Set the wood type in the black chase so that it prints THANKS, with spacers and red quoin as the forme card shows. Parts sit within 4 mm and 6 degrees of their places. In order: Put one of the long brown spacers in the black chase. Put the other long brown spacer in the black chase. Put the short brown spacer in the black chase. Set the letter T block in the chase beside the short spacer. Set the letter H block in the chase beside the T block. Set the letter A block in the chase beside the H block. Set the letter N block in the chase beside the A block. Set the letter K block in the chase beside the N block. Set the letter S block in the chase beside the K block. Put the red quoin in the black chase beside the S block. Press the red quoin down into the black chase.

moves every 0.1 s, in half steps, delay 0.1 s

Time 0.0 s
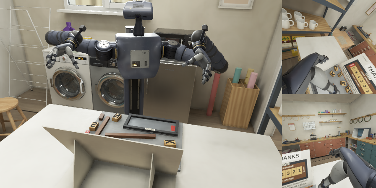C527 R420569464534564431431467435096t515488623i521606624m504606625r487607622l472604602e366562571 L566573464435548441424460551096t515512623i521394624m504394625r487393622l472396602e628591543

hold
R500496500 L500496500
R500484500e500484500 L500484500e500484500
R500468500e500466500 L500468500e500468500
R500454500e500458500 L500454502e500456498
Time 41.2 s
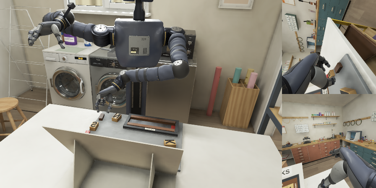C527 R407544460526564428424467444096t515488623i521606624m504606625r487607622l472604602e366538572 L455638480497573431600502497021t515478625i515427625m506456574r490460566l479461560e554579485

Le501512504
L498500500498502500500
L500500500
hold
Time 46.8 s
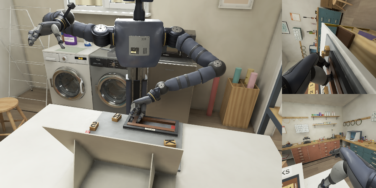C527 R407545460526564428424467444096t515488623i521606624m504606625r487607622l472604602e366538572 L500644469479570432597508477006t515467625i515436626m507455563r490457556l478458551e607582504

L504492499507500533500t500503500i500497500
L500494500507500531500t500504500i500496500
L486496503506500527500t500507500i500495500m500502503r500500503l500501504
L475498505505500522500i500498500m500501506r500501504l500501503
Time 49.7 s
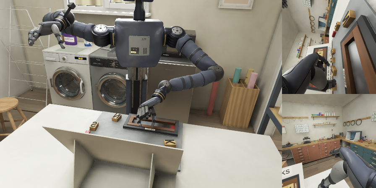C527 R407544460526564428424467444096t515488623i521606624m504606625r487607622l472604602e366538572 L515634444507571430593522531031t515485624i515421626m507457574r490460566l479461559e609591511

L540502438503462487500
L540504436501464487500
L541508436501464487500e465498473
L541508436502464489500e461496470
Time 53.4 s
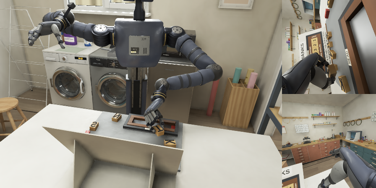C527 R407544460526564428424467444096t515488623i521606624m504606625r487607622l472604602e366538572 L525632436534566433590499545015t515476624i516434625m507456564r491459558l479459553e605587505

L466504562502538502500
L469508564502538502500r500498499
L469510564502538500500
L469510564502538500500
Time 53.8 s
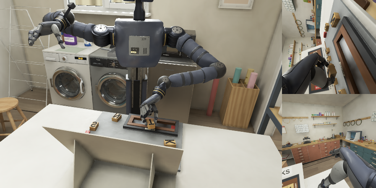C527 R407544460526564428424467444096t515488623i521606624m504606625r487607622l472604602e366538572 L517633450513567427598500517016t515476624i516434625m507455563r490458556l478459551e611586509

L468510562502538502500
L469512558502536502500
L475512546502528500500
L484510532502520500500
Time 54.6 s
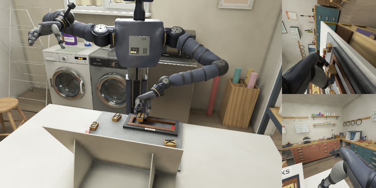C527 R407544460526564428424467444096t515488623i521606624m504606625r487607622l472604602e366538572 L506637469485569429598500479016t515476624i516434625m507455563r490457556l478459551e613582509

hold
hold
L497504497504500499500
L495508495508498498500
L495508497508498498500t503480494e491490486
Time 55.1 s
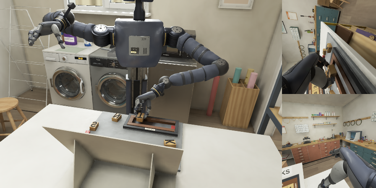C527 R407544460526564428424467444096t515488623i521606624m504606625r487607622l472604602e366538572 L506638469485570430598500479016t515476624i516434625m507455563r490457556l478459551e613581508

L500510498e496494493
L500508498
L499506496
L498502492
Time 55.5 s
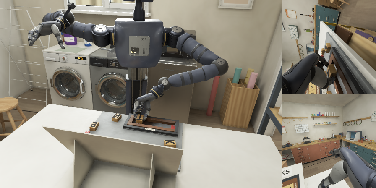C527 R407545460526564428424467444096t515488623i521606624m504606625r487607622l472604602e366538572 L506640468486572433598500480015t516475624i516434625m507455563r490457556l478459551e611581506

L498500492498500500500
L499502496494500501500
L502506498488500503500
L502508498486500503500t500481495
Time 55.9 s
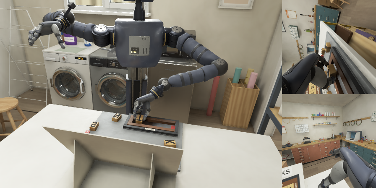C527 R407544460526564428424467444096t515488623i521606624m504606625r487607622l472604602e366538572 L505640468485571431598500479016t517475624i516434625m507455563r490457556l478459551e611582507

L502508498486500503500
L502510498
L500514498
L500514500
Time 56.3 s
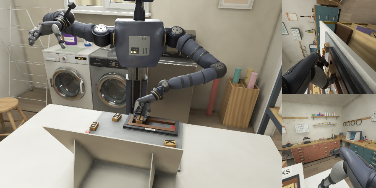C527 R407544460526564428424467444096t515488623i521606624m504606625r487607622l472604602e366538572 L506641468484565426598501479016t516475624i516434625m507455563r490457556l478459551e612587511

L502512500
hold
L502502500
hold
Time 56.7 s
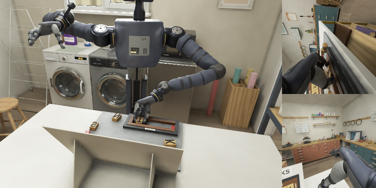C527 R407544460526564428424467444096t515488623i521606624m504606625r487607622l472604602e366538572 L506644468484565426598501479016t516475624i516434625m507455563r490457556l478459551e612589512

hold
L500500500501500504500t501485497i502514496
L502498500502500510500t500495499i500505499
L502496500504500520500t500501500i500499500
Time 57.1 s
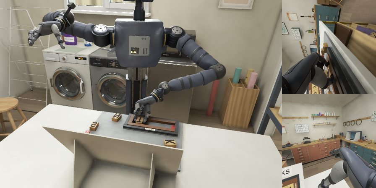C527 R407544460526564428424467444096t515488623i521606624m504606625r487607622l472604602e366538572 L506643468482565426598503479016t516476624i516434625m507455563r490457556l478459551e612589513

L502494498506500529500t500502500i500498500
L503494497507500533500t500503500i500497500
L500494500507500531500t500504500i500496500
L491494504506500527500t500505500i500493500m500501505r500502504l500500503
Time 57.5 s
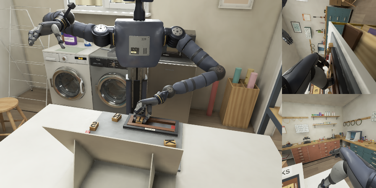C527 R407544460526564428424467444096t515488623i521606624m504606625r487607622l472604602e366538572 L506642468469563429595524480021t516479624i516431626m507455563r490457556l478459551e615594520

L479496507503500522500t500502500i500495500m500502507l500501503
L475498505501500512500m500502507r500502507l501502506
L477500505m499500506l500501503
L484500503r500500504l500500503
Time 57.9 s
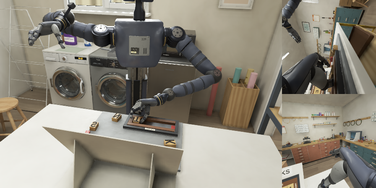C527 R407544460526564428424467444096t515488623i521606624m504606625r487607622l472604602e366538572 L501641469461560430591536481026t515482624i516425626m507458570r490460562l479460556e614601526

L490500502m500499503r500500502l500500502
L498498500t500499500r500500502
L504496501r500500502l500500501
L506488499l500500501
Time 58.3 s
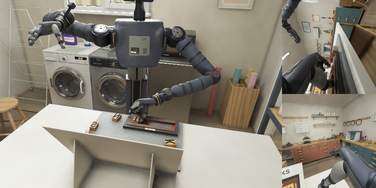C527 R407544460526564428424467444096t515488623i521606624m504606625r487607622l472604602e366538572 L500641469461560430591536481027t515483624i516425626m506457574r490460565l478460558e613602526

L506480499
L506474499
L504472499
L502482500l501501501
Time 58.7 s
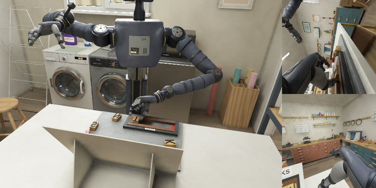C527 R407544460526564428424467444096t515488623i521606624m504606625r487607622l472604602e366538572 L501636469461560430591536480026t515482624i516425626m507456574r490459566l478460559e614600525

hold
hold
hold
L497500488509494502500t500508500i500492500
L495498475520488506500t500512500i500488500
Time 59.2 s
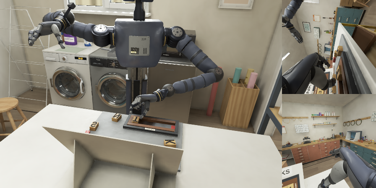C527 R407544460526564428424467444096t515488623i521606624m504606625r487607622l472604602e366538572 L501635469461560430591536481026t515482624i516425626m507456574r490460566l479461560e615598524

L490496465526484509500
L489496459528482508500
L491496457531480510500
L491494457531480510500
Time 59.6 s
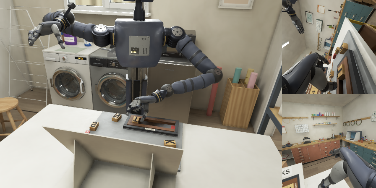C527 R407544460526564428424467444096t515488623i521606624m504606625r487607622l472604602e366538572 L499635462465570438590543498043t515493624i515413626m507456574r490460566l479461560e612598519

L491492459531480510500
L491492457531480510500
L493494457531480510500
L493492457531480510500
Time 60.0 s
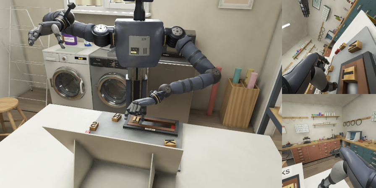C527 R407544460526564428424467444096t515488623i521606624m504606625r487607622l472604602e366538572 L498634453467581451585548522044t515493624i515413626m507456574r490460566l479461560e607596513

L491492457531480510500
L491496457531480510500e475484469
L493498457531480510500
L493498457531480510500
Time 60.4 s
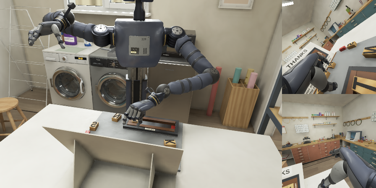C527 R407544460526564428424467444096t515488623i521606624m504606625r487607622l472604602e366538572 L496633444467588466576546546044t515493624i515413626m507456574r490460566l479461560e602594506

L493500457531480510500
L493502457531480510500
L493504457531480510500
L493506457531480510500
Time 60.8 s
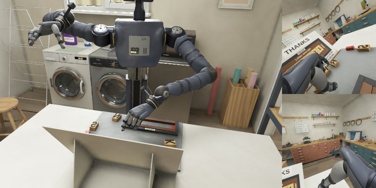C527 R407544460526564428424467444096t515488623i521606624m504606625r487607622l472604602e366538572 L494634436464592483565538566044t515493624i515413626m507456574r490460566l479461560e596590500

L493506457530480508500
L493506457530480508500
L493506457529480510500
L493508459529480510500
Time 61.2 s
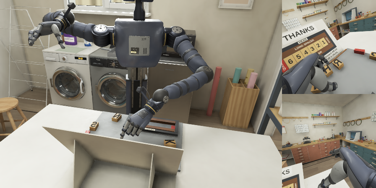C527 R407544460526564428424467444096t515488623i521606624m504606625r487607622l472604602e366538572 L492635427459591499551524582044t515493624i515413626m507456574r490460566l479461560e588588495

L493510459531480510500
L495510458528480508500
L497510466522484508500
L497508478515488505500
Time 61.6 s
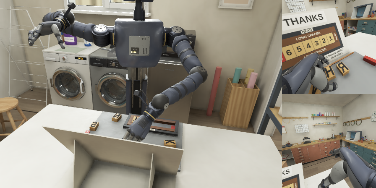C527 R407544460526564428424467444096t515488623i521606624m504606625r487607622l472604602e366538572 L490637418451586513537507593044t515493624i515413626m507456574r490460566l479461560e579588491

L499504488509494502500
L499500494504498501500
L500500498502498500500
L500500498
